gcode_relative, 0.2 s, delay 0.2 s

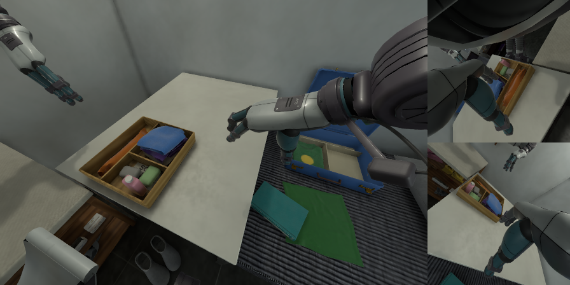R 489 12 227, 22 4 -97, 12 99 7, 119, tips 21 -14 152, 30 130 154, 6 130 155. L 470 656 252, 25 -12 -96, 43 90 -1, 119, tips 21 14 152, 30 -130 153, 6 -130 154. Base. Head 22 49. Camera 237 29 499, 61 25 -75, 37 -93 0

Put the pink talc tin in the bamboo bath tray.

M2
